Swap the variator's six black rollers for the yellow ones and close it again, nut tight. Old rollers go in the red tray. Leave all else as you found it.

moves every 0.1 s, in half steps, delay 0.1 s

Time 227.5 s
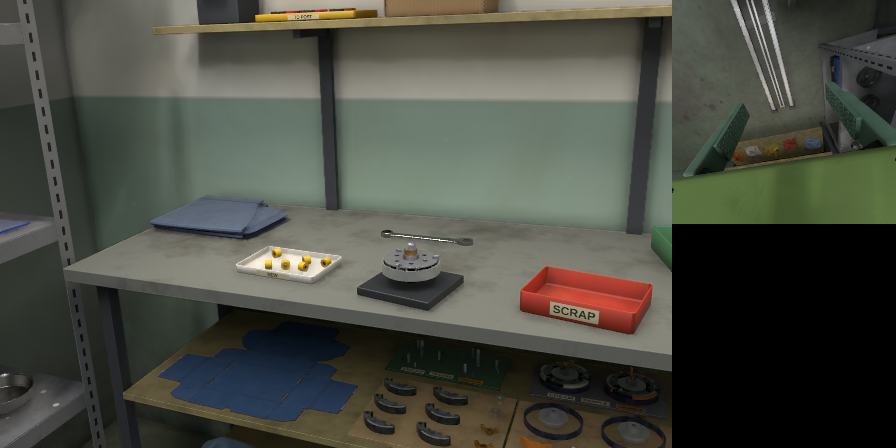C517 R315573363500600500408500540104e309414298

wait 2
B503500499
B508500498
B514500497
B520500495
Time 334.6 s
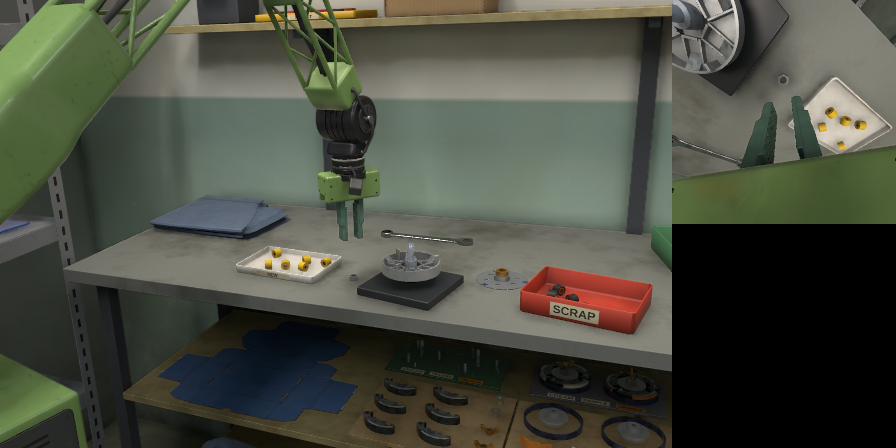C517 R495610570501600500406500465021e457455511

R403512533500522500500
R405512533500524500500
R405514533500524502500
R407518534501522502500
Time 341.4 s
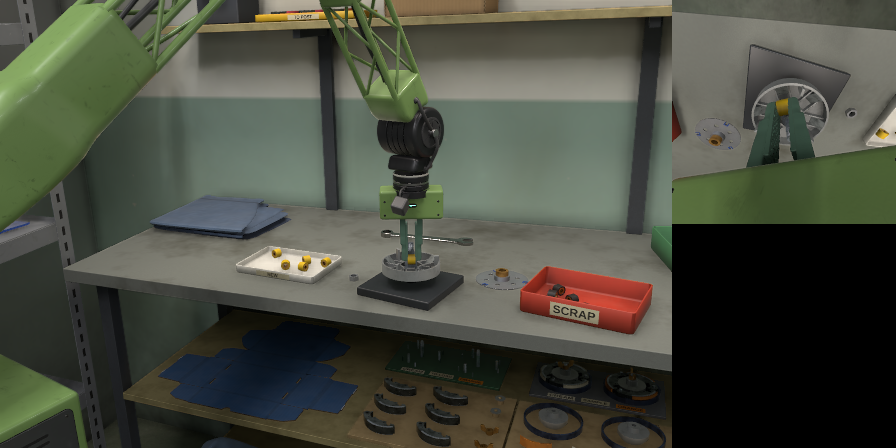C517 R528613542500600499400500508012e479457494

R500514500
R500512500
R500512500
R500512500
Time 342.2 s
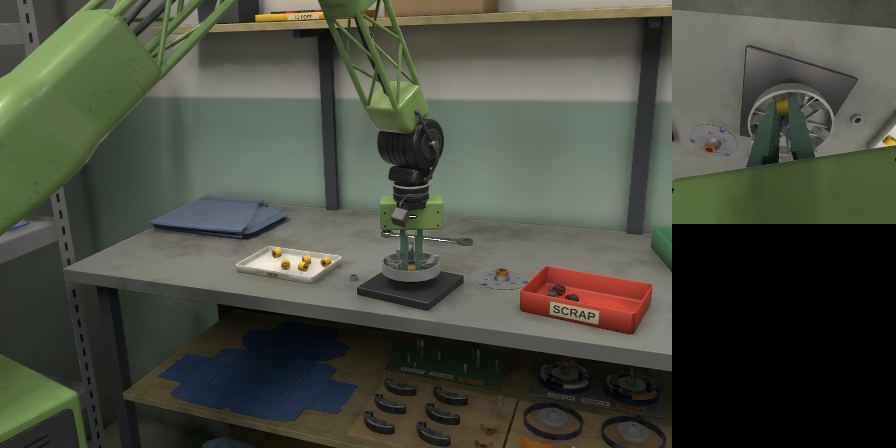C517 R528618542500600499400500508012e481460496

R500502500
hold
R500502500500500500510
R500502500500500500505
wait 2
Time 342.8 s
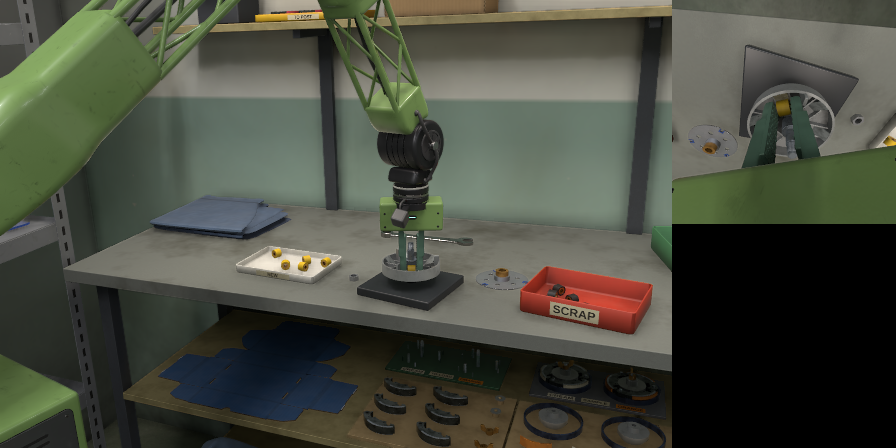C517 R528618542500600499400500508018e481460496

R500498500
R500484500
R500468500
R500450500
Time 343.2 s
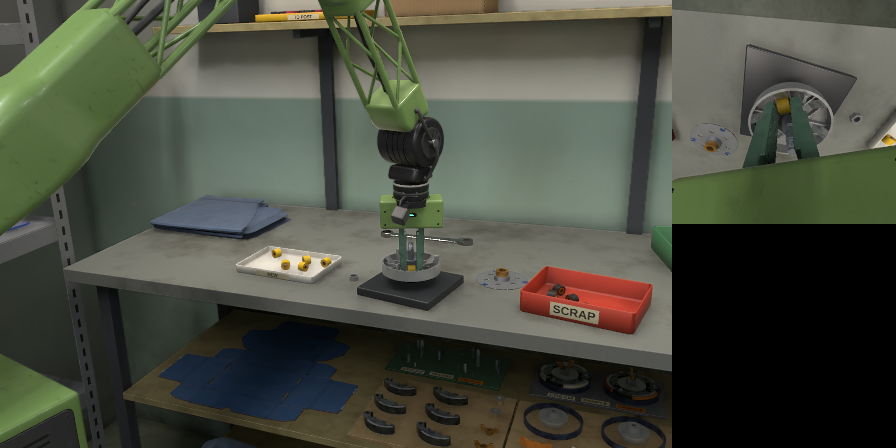C517 R528615542500600499400500508018e480458495

R495440505500498500500
R476454521500490500500
R455478540500484500505
R438498556500478500500
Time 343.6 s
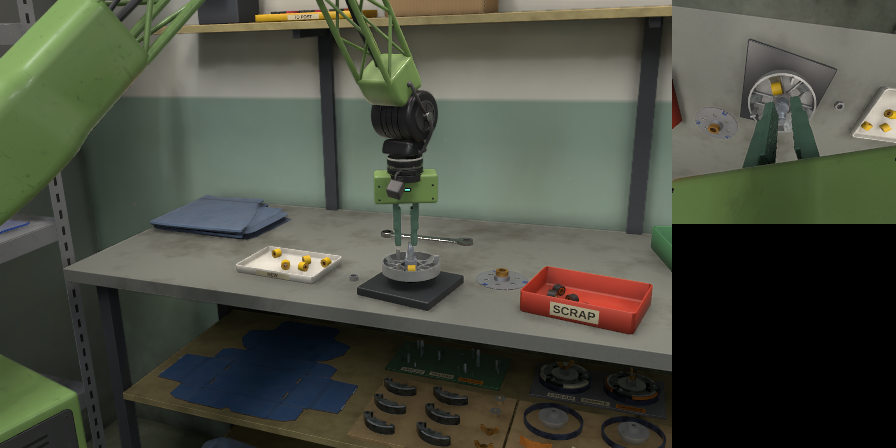C517 R523605547500600499400500502019e473452494

R427508566500472500500
R423514569500470500500
R423520569500472500500
R423520567500472500500
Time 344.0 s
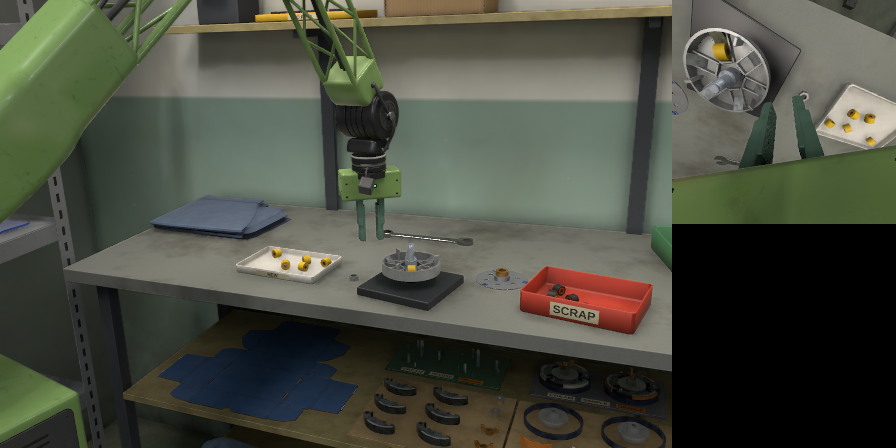C517 R506608562501600499402500480023e463454505

R425520568500472500500
R425518568502472500500
R423520567501472502500
R423520567500472502500
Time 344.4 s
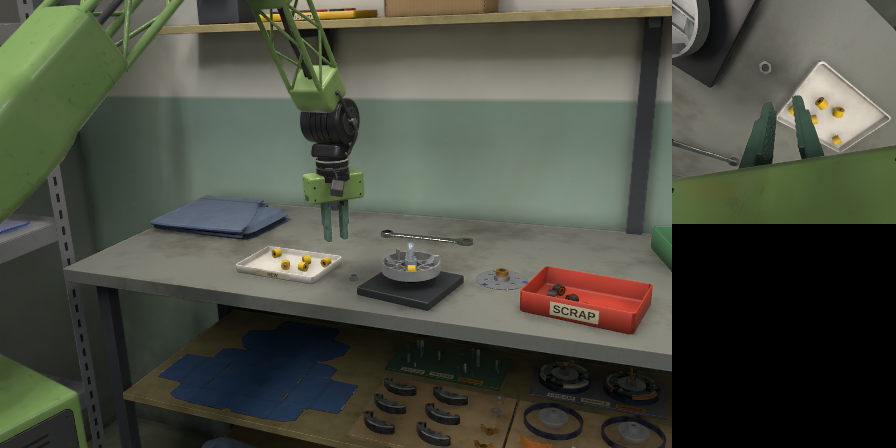C517 R489612576500600500409500459023e453457516

R424520569500472500500
R425520568500472500500
R425522568500472500500
R427524566502472500500
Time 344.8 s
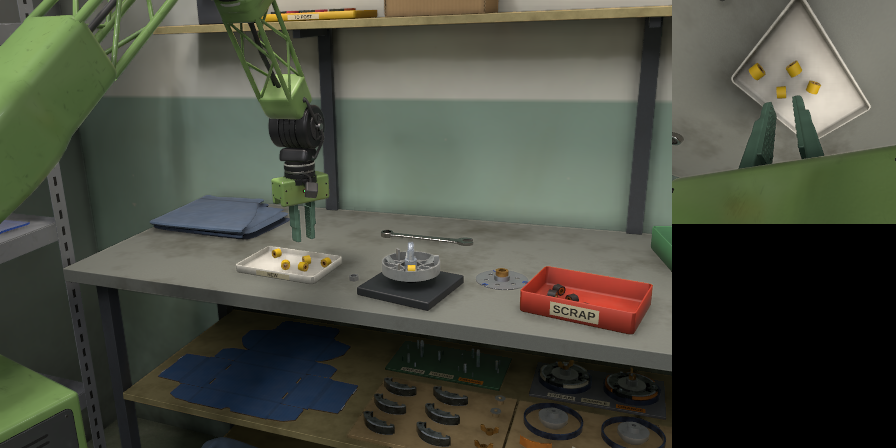C517 R472617591500600499420500441023e442463526

R433522559502474500500
R452520543500482500500
R470518527500490500500
R489508512
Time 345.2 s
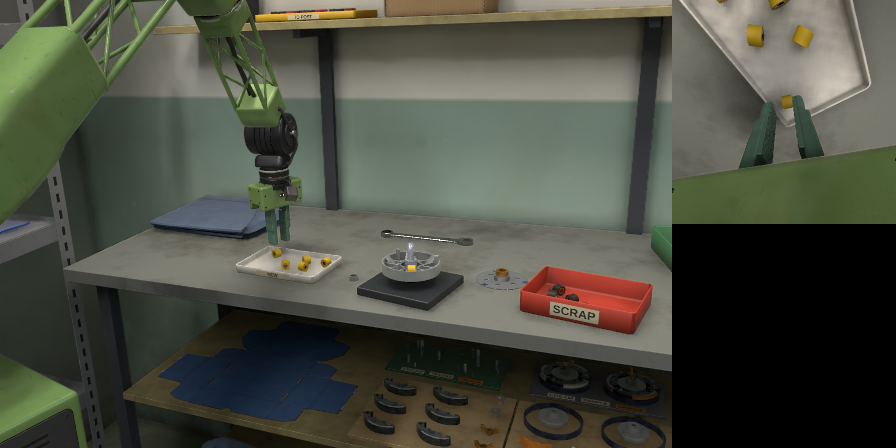C517 R460622601501600499429500430023e434469533

hold
hold
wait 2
R497502497
R495506497500502500500
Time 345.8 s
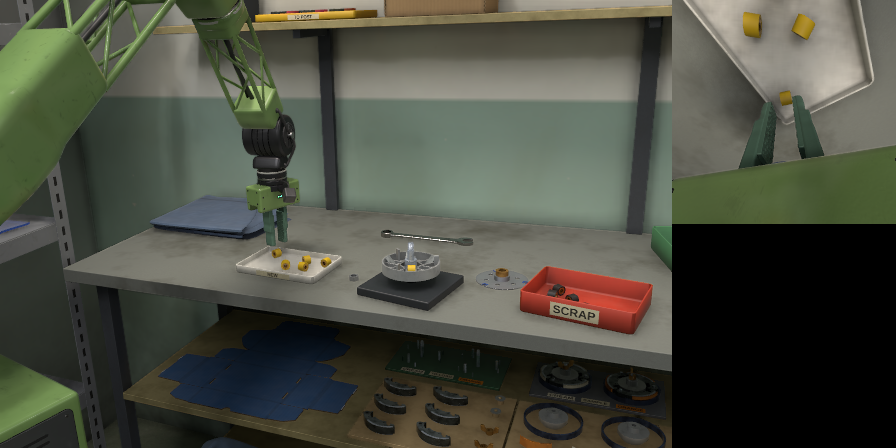C517 R460622601500600500429500429023e434469534

R496510499
R500516500
R500518500
R500516500
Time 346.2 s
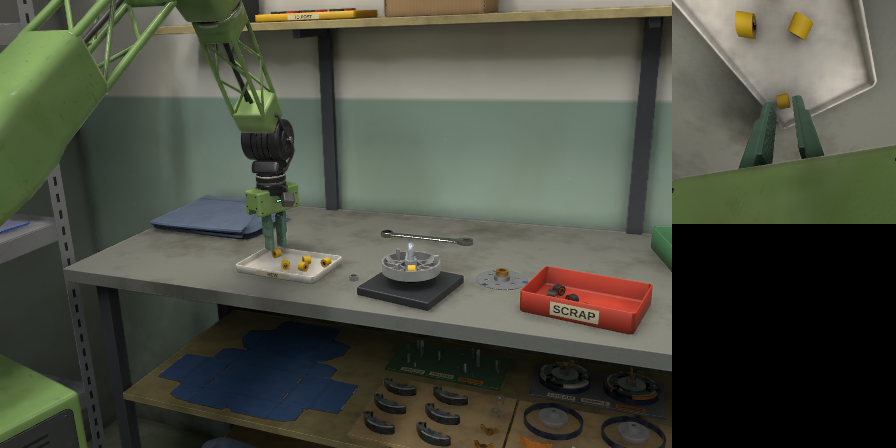C517 R459625601500600500429500430023e434471535

R500510500
hold
R500502500
R500502500500500500477
hold
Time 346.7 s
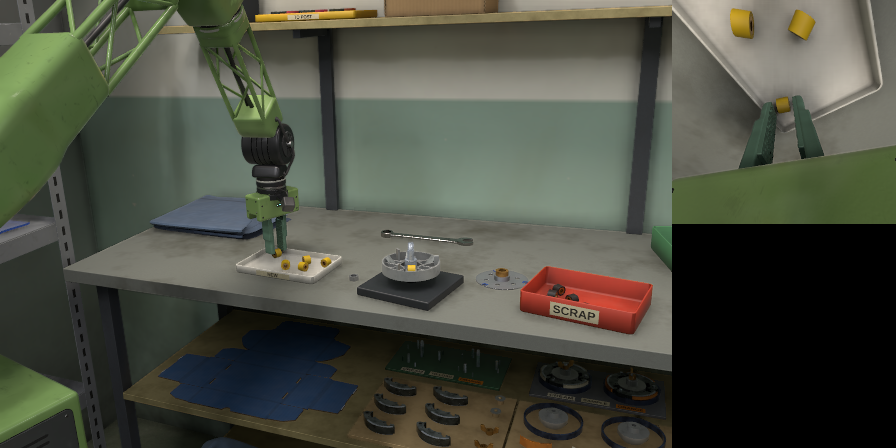C517 R459626601500600500429500430023e435471535

hold
hold
hold
hold
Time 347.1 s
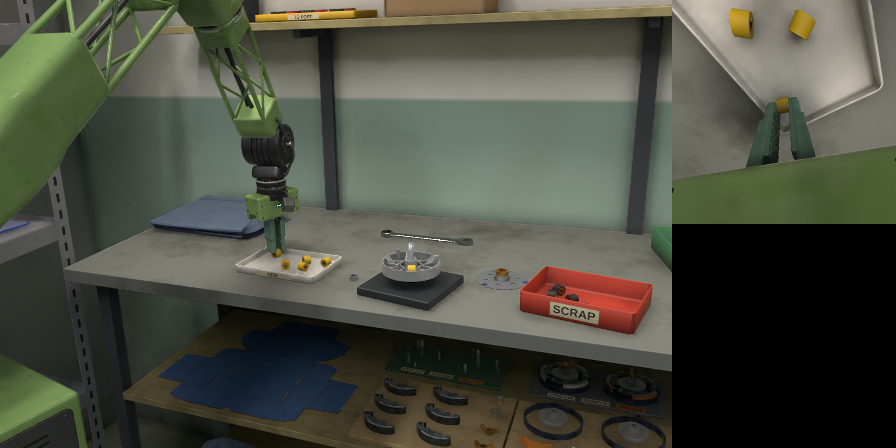C517 R459627601500600500429500430013e435472535

hold
hold
R500484500
R502466500
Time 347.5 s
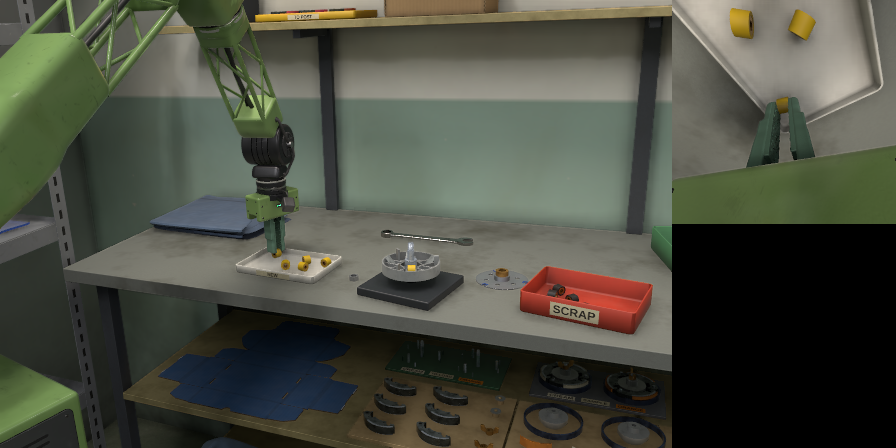C517 R459626601500600499429500430012e434471535

R505450497
R513446491
R537450470500498500500
R564460452500496500500
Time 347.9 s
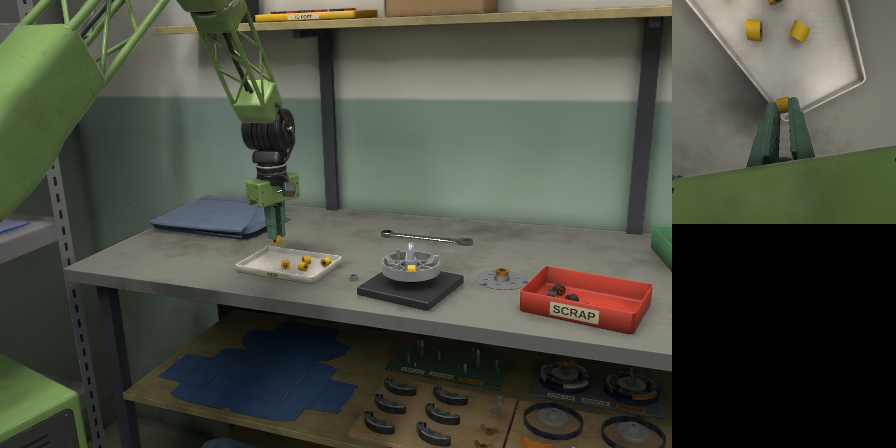C517 R462615599501600500429500430012e435463529

R581470442500494502500
R582476438500494500500
R582480436500494500500
R582480438500494500500
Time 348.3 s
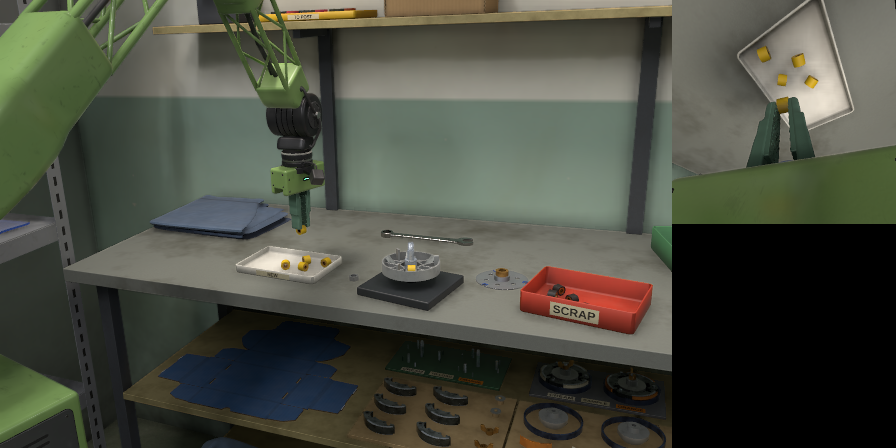C517 R479609587500600500432500427012e447457519

R584482437498494500500
R584484437498494500500
R584484437500494500500
R584482437500494500500
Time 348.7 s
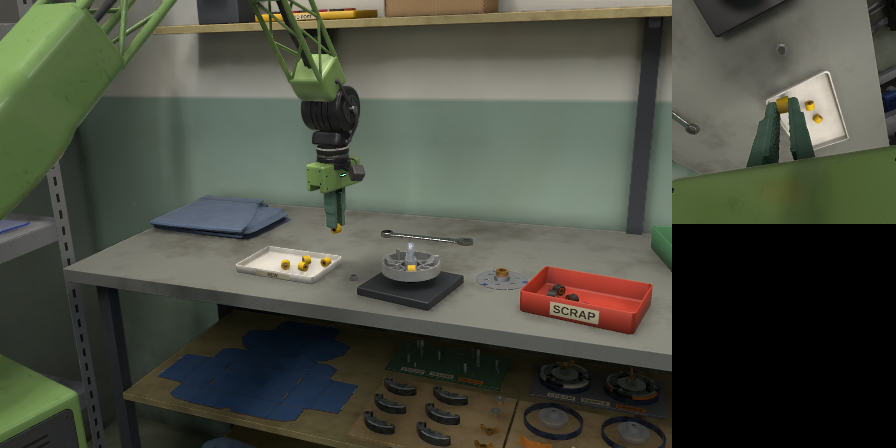C517 R498605573500600500436500424012e458454509

R582482436500494498500
R582484438500494498500
R584486439500494500500
R584490437498494500500
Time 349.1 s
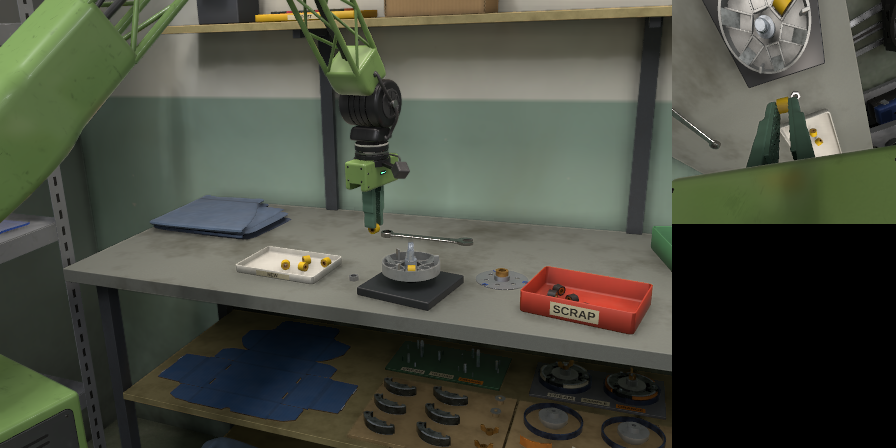C517 R517601559500600500439501421012e469452498

R579498440498494500500
R572506446500494500500
R548528465
R520546485
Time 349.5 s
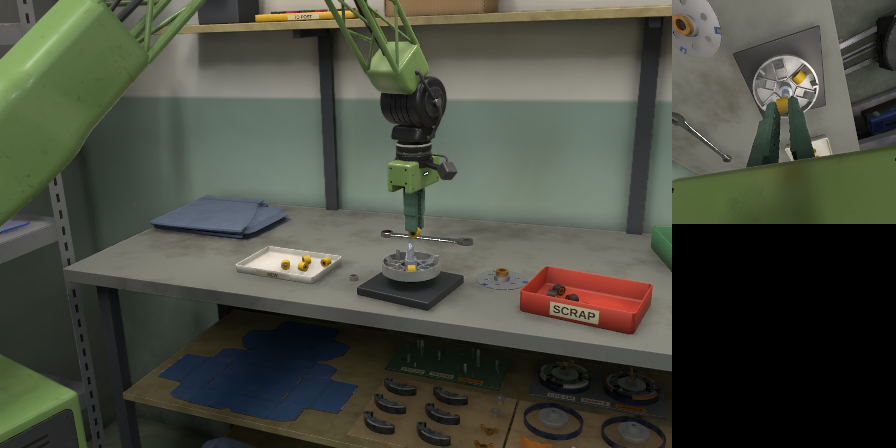C517 R533602547500600500443500418012e479454492

R505548497
R500538498
R500522500
hold
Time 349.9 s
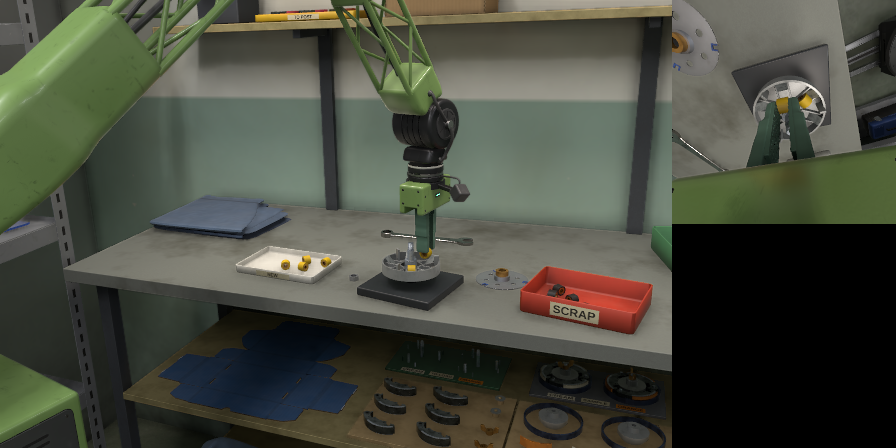C517 R535611546500600500443500418012e482459494

hold
hold
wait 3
R500506500
R500510500
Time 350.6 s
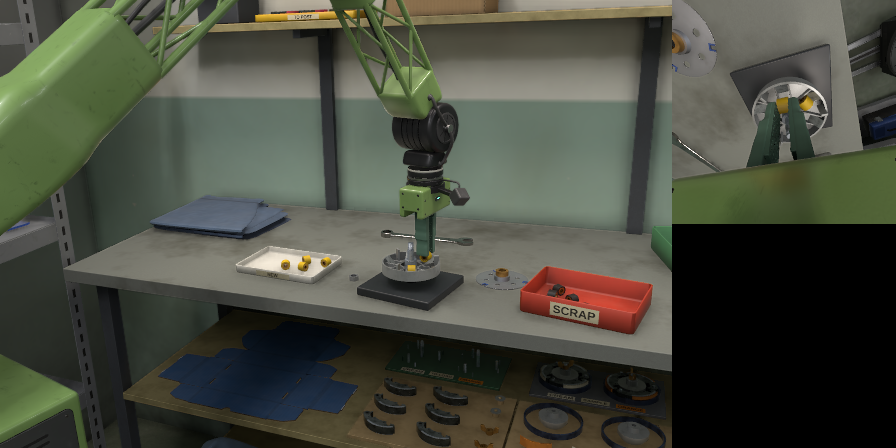C517 R535612546500600500443500418012e482459494

R500514500
R498514500
R500512502
R500512502
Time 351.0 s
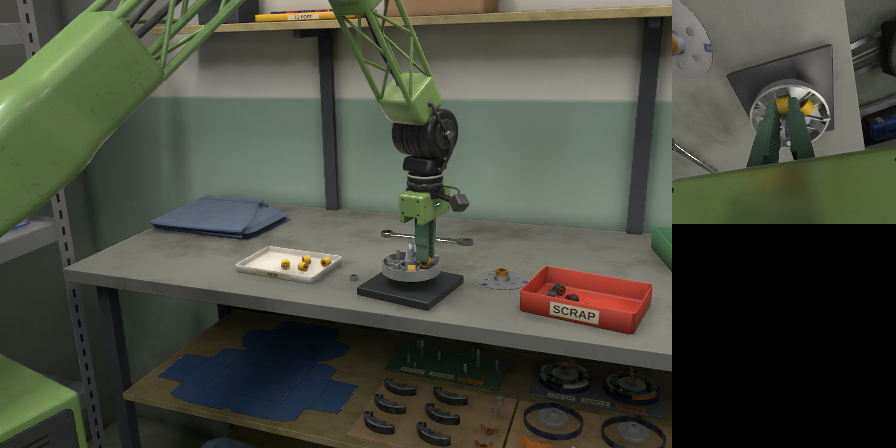C517 R535615546500600500443500418012e483461495

R500512500
R500512500
hold
R500502500
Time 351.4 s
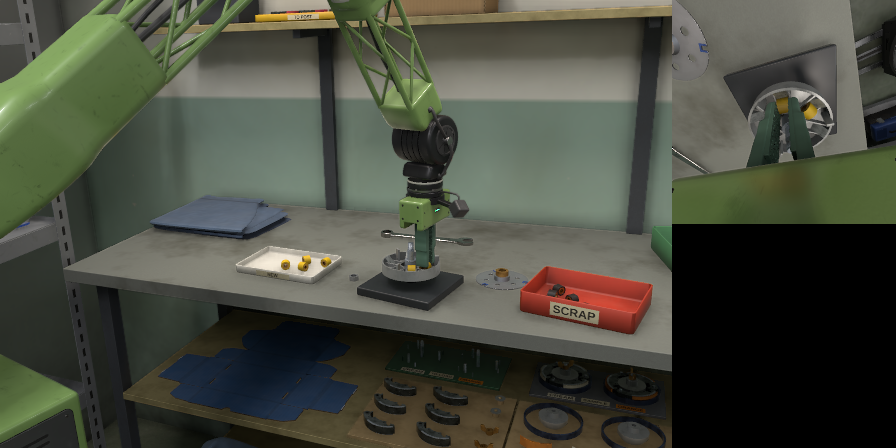C517 R535617546500600500443500418012e484462496

hold
hold
R500502500500500500510
R500502500500500500505
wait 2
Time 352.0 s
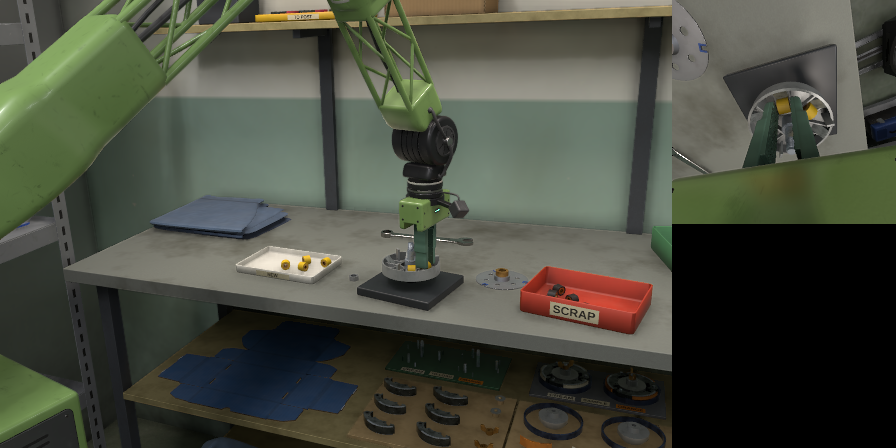C517 R535617546500600500443500418018e484463496

R500490500
R500474500
R498456500
R498442501
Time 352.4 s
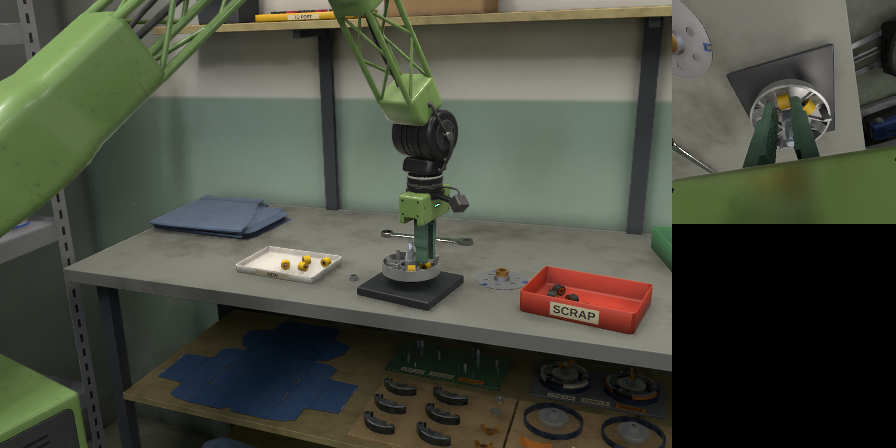C517 R535612546500600500443500418018e482459494

R481452516
R455478538500502500500
R432506557500506500505
R422518565500506500500
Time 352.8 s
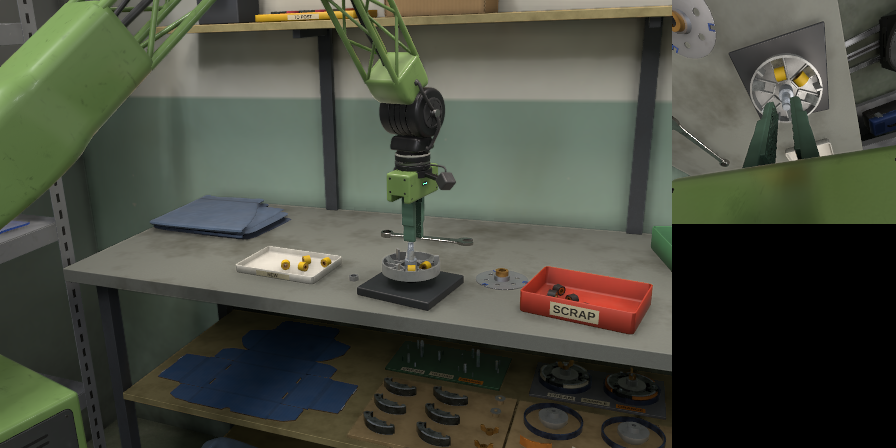C517 R525606553500600500441500419018e474455498

R419524566500506500500
R419530568500506500500
R419534566500504500500
R421532567500504500500
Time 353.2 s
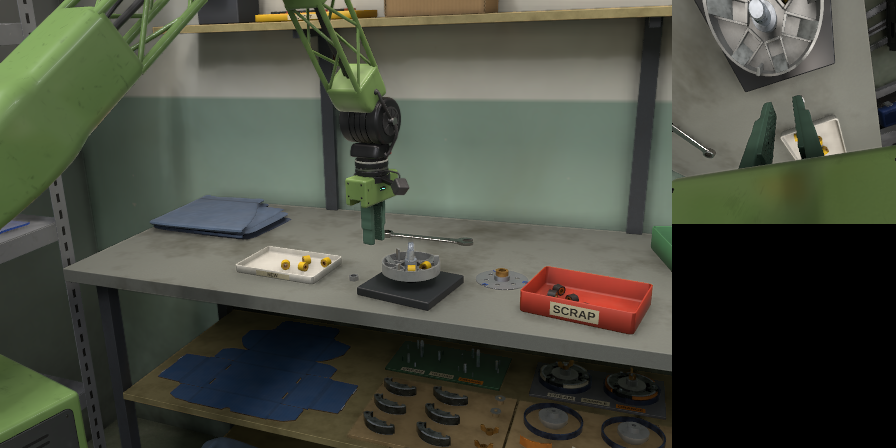C517 R507612568501600500438500422023e464459509

R421532567500506500500
R422534565500506500500
R435532553
R458526535502502500500
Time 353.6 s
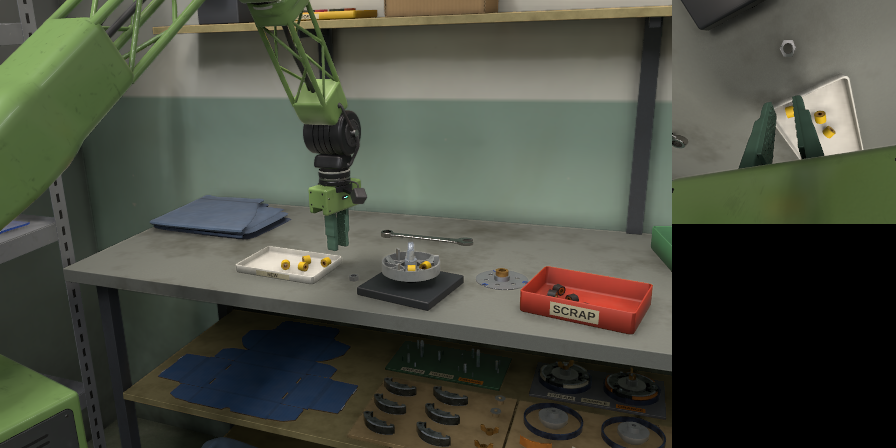C517 R491619581501600499435500424023e455465521

R479518517
R492508508
hold
R500498500
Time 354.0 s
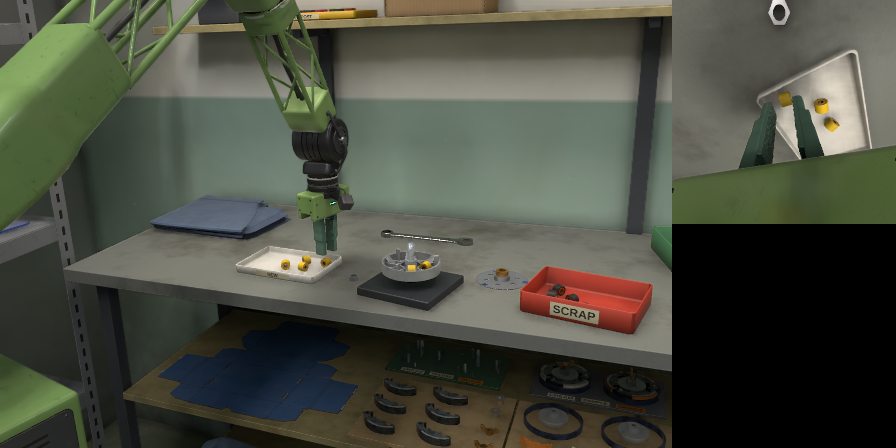C517 R488622584501600500435501424023e453466523

hold
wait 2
R498502500500492500500
R496506501500484500500
R496514501500488500500
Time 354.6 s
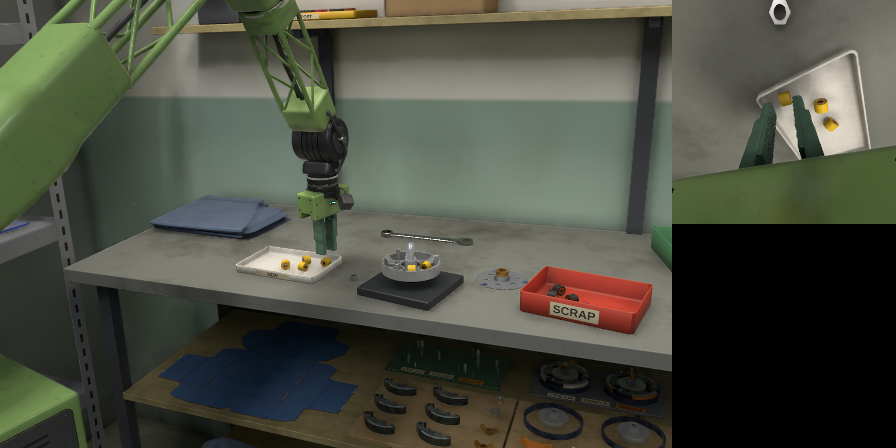C517 R487622584501600500438501422023e453467523

R498520500
R500522500
R500522500
R500516500
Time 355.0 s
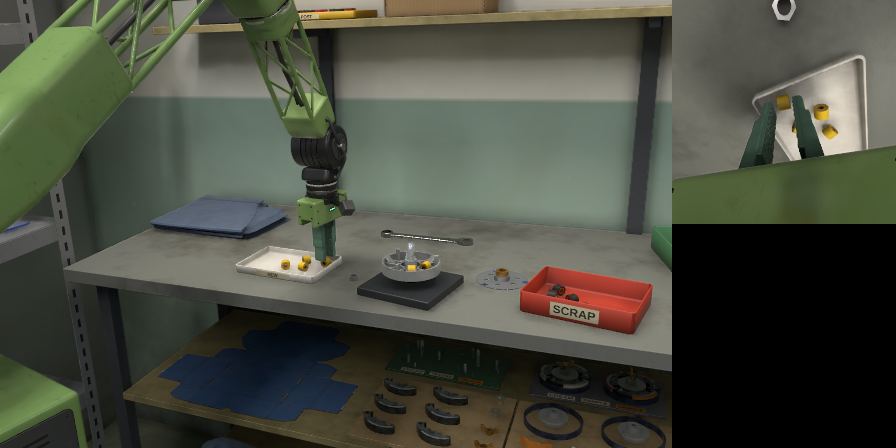C517 R487626584501600500441501420023e454470525

hold
hold
R500500500500500500477
hold
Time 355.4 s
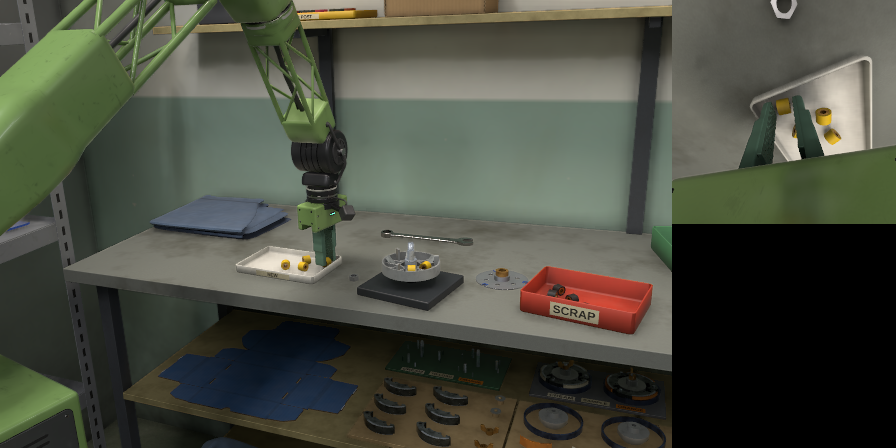C517 R487628584501600500441501420023e454470525

hold
hold
hold
hold
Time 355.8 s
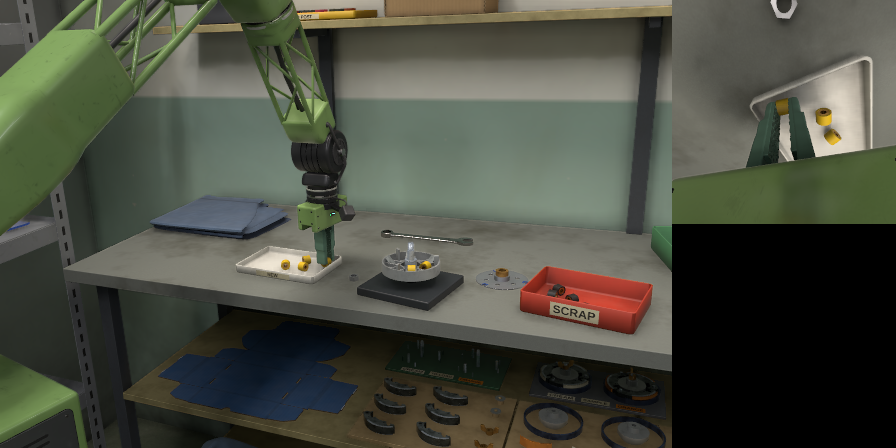C517 R487628584501600500441501420013e454470525

hold
hold
R500484500
R500464498
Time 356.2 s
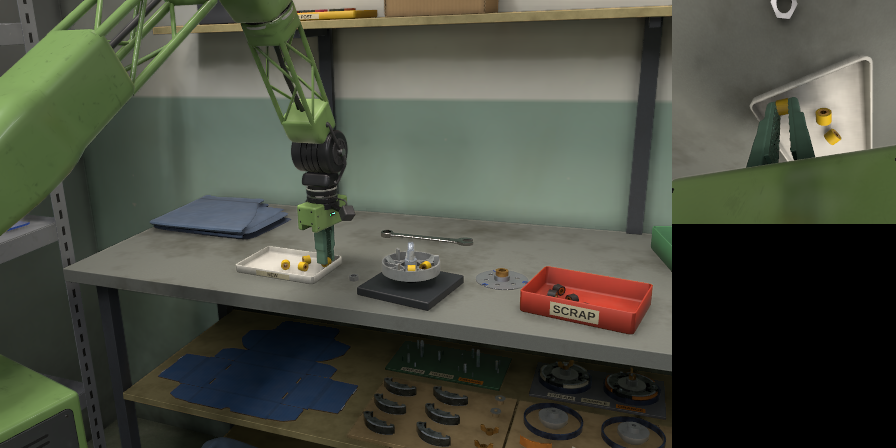C517 R487627584501600500441501420012e454469525

R503446495
R513438489
R537442468
R563456448500498502500
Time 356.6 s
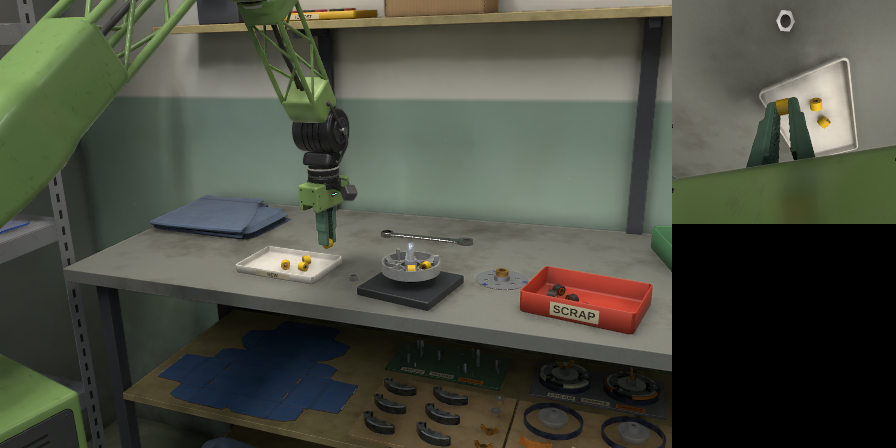C517 R491614581501600500441501419012e454461518

R577468435
R579476432498498500500
R582478430
R581486432500498500500
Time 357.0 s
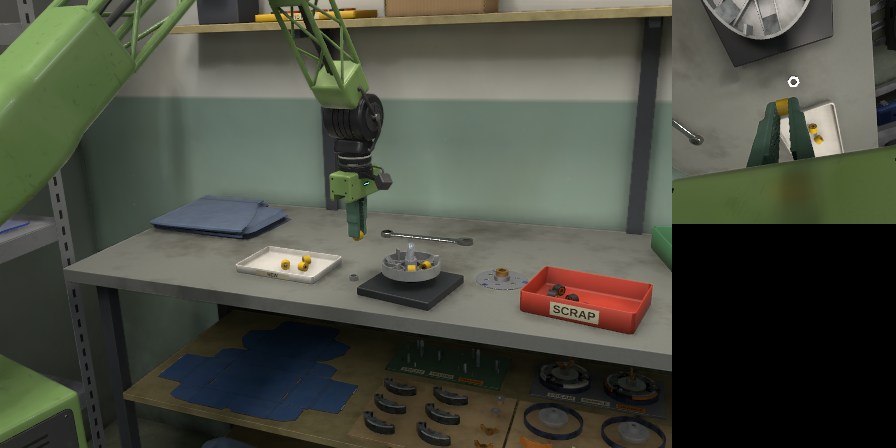C517 R508608566500600500442500419012e464456507

R574498436
R561510447
R537524468
R513530489
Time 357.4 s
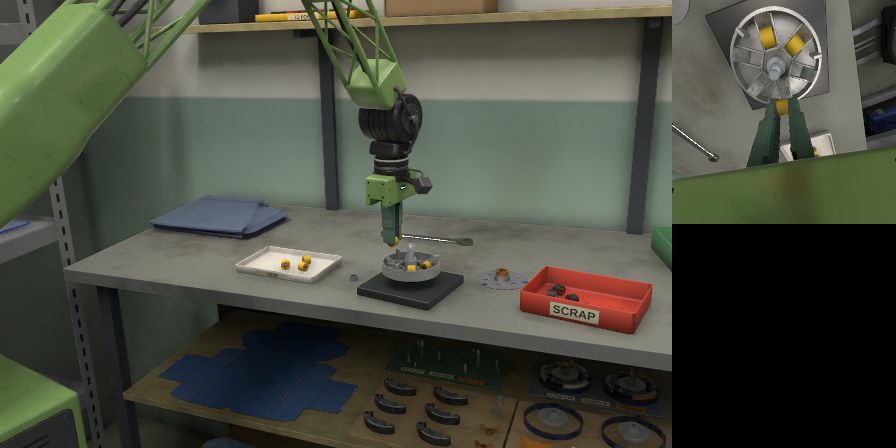C517 R522610555500600500442500418012e473457500

R502520500
hold
hold
R500500500
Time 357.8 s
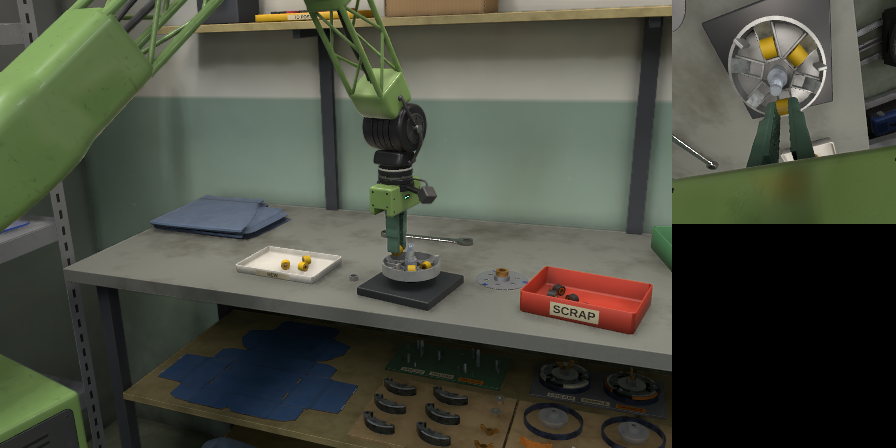C517 R522612555500600500443500418012e474458501

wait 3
R500506500
R500512500
R500514500
R498512500
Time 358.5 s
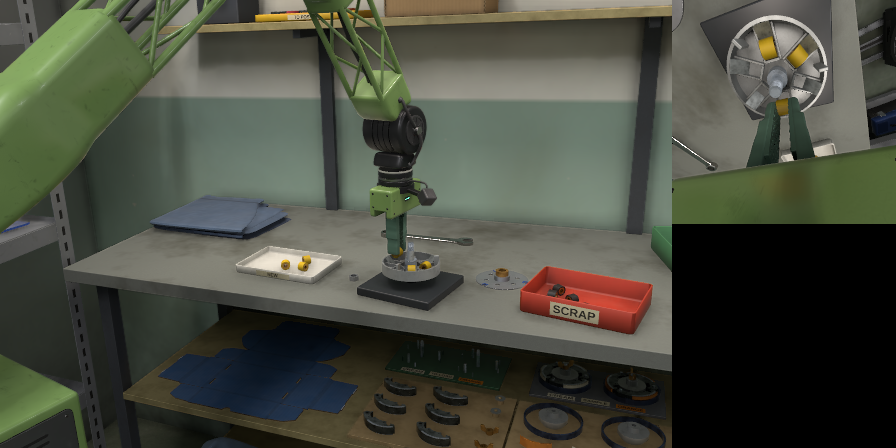C517 R522614555500600500442500418012e475460502

R498512500
R500514500
R500514500
R500512500
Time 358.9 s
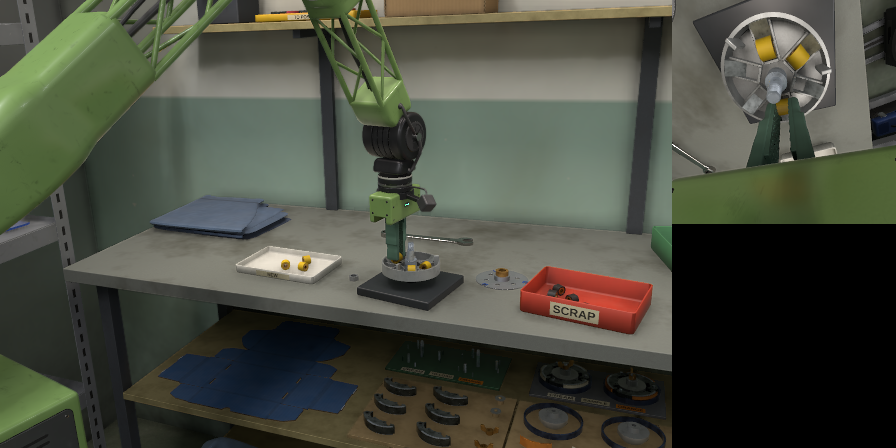C517 R522617555500600500442500418012e476462503

hold
hold
R500502500500498500510
R500502500500498500505
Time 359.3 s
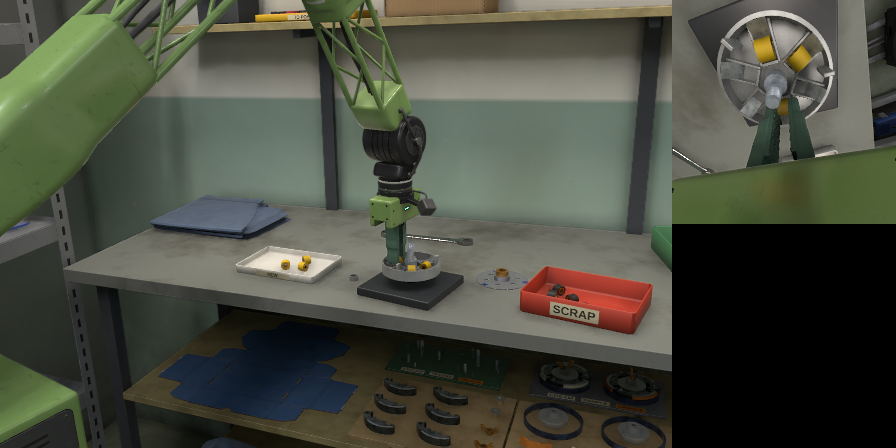C517 R522618555500600500443500418012e476462503

hold
hold
R500498500
R500484500
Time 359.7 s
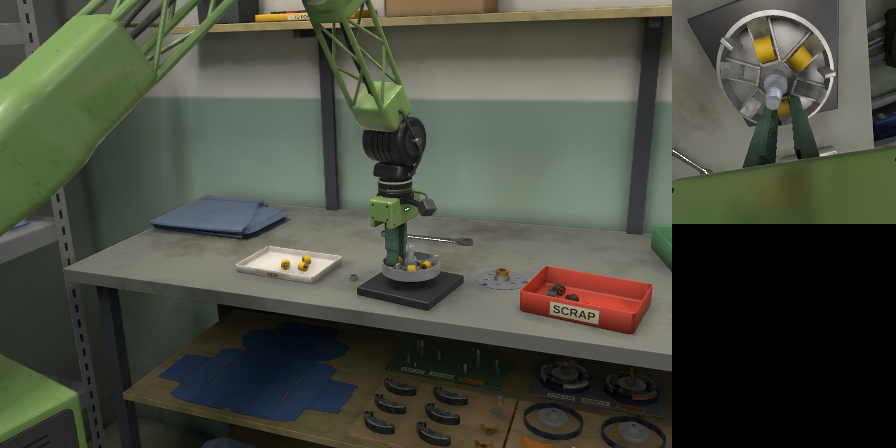C517 R522618555500600500443500418018e476462503

R500470500
R497458503500502500500
R487458509500506500500
R464472528500514500500
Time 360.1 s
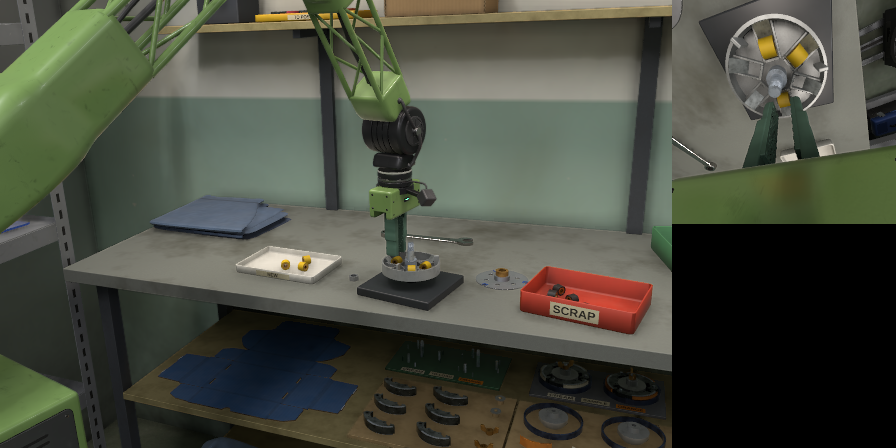C517 R521611555500600500442500418018e473457501

R443492545500520500505
R428510556498526500500
R423518559500528500500
R423522561500528500500
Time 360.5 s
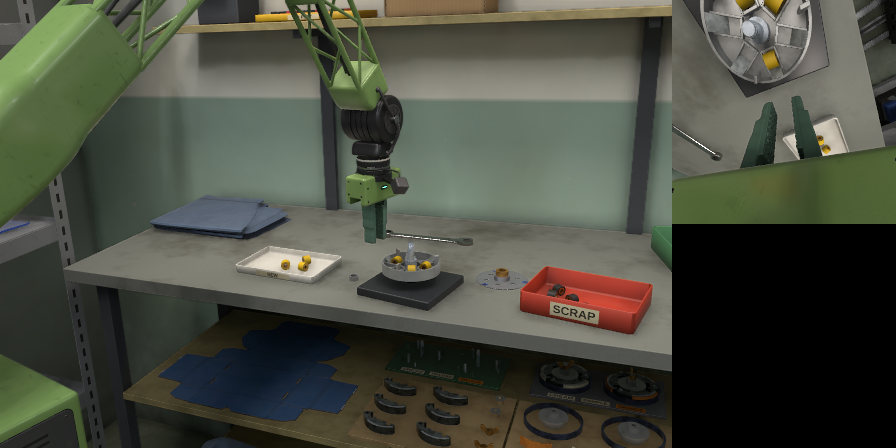C517 R508610565500600500429500429023e463457509

R423524559500528500500
R423526559500528500500
R423526559500528500500
R427528558500526500500
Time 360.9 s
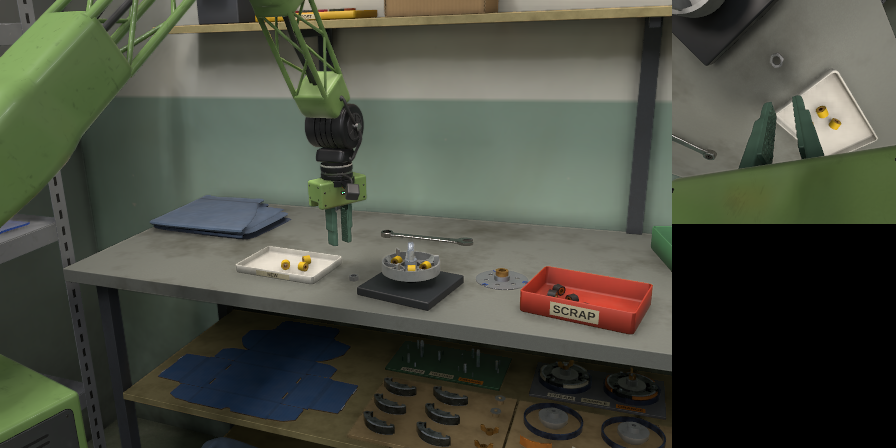C517 R491615578501600499416500446023e453461519

R433528551502524500500
R451522537502518500500
R472516522500510500500
R489510510
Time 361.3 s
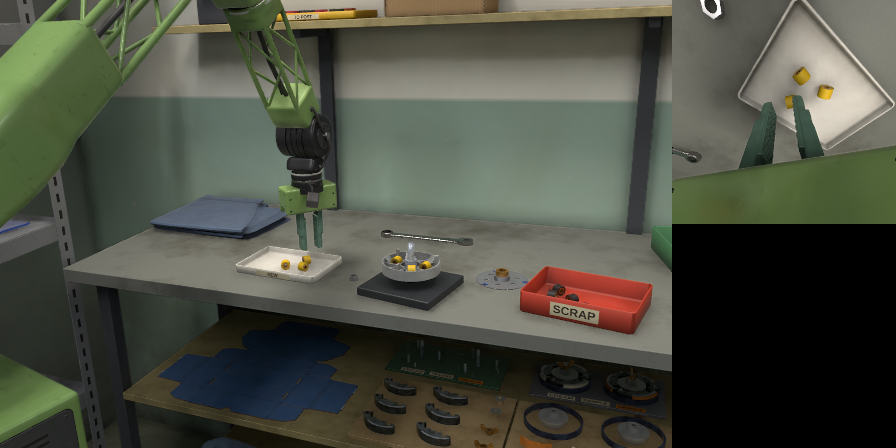C517 R478621588501600500408500460023e446466526

hold
hold
hold
hold
R498510500
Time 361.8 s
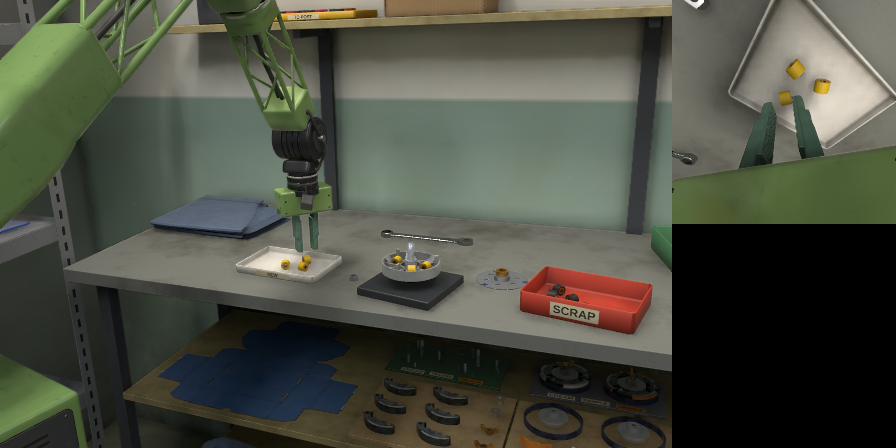C517 R477622588501600499408500461023e446466526

R498522500
R498528501500498500500
R498524500
R498514500
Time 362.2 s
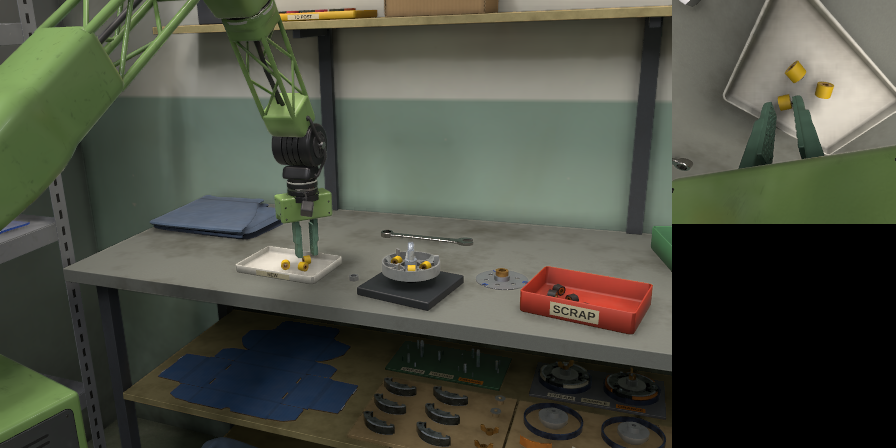C517 R477626589501600500408500460023e447469529

R498506500
R500502500
R500502500500500500477
hold
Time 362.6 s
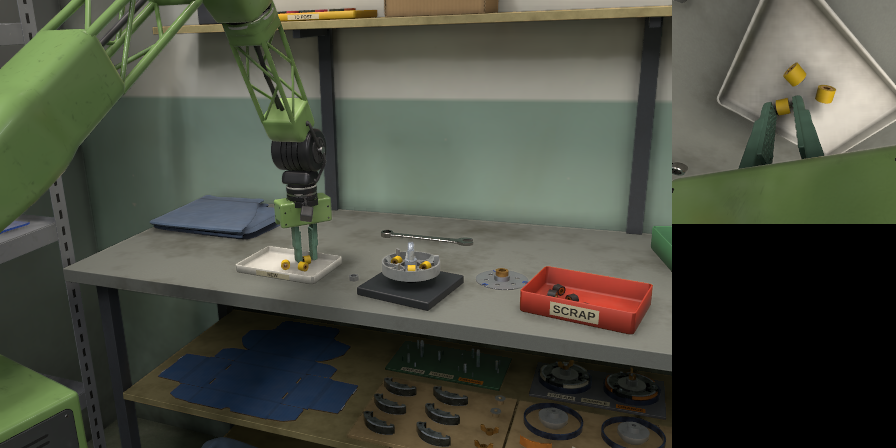C517 R476628588501600500408500460023e447470529

hold
hold
hold
hold
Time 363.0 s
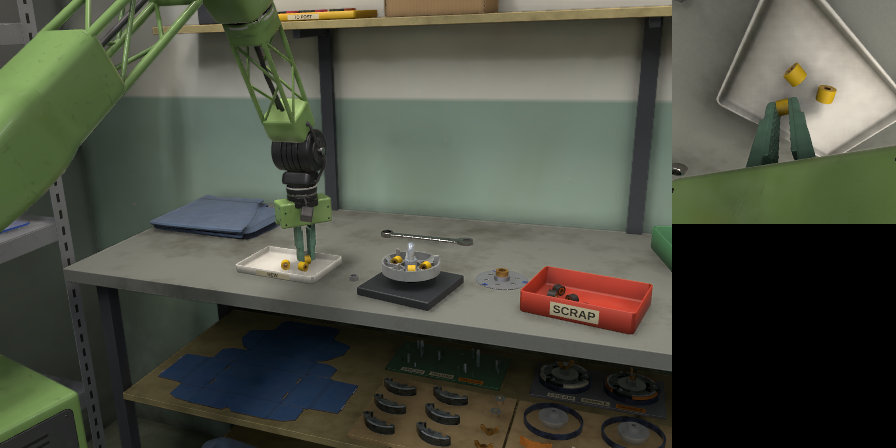C517 R476628588501600499408500460013e447470529

hold
hold
R500486500
R500470500
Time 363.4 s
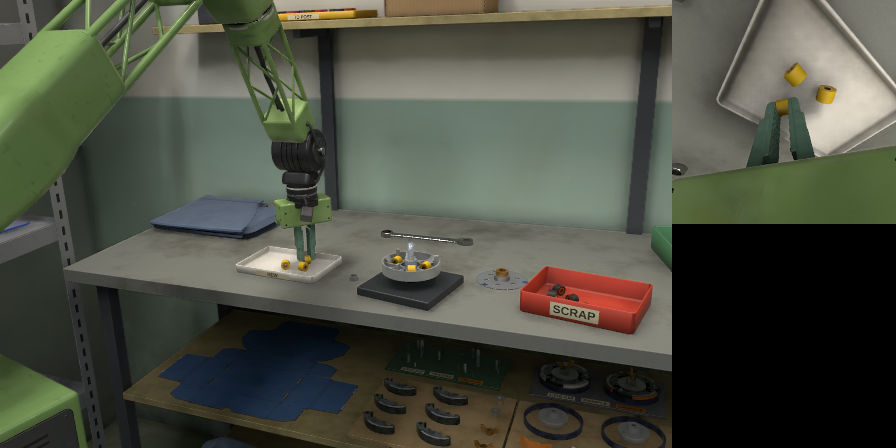C517 R476628588501600499408500460012e447469528

R503454497
R512448493500502502500
R534452480500510502500
R558462465500516500500
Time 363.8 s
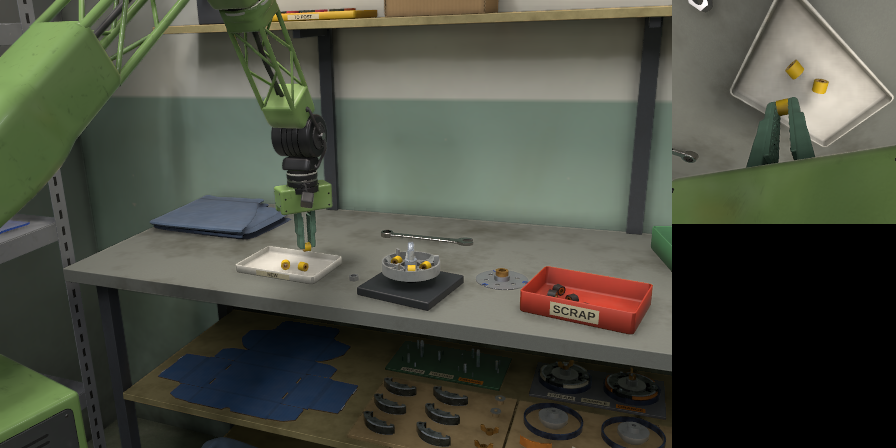C517 R478617587500600500408500462012e447462523

R575470455500520500500
R581474450500522500500
R583482451500524500500
R585484450500524500500
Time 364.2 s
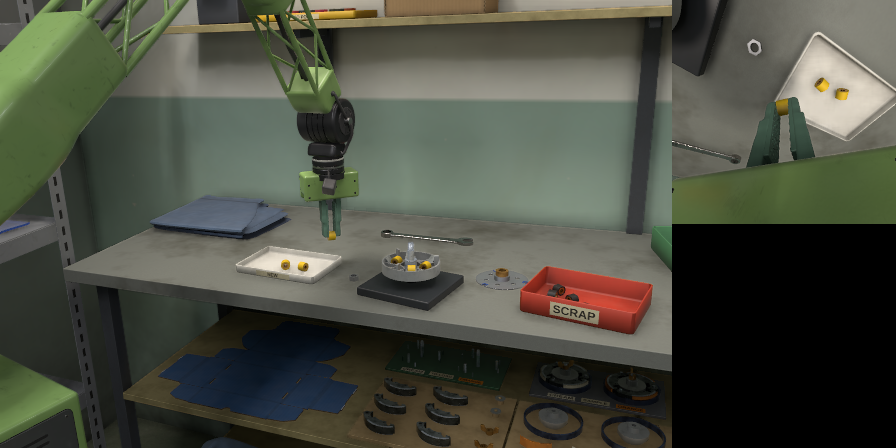C517 R495611577500600500403500477012e458459514

R585484450500522500500
R585484450500522498500
R585488451499522498500
R583494451498522500500
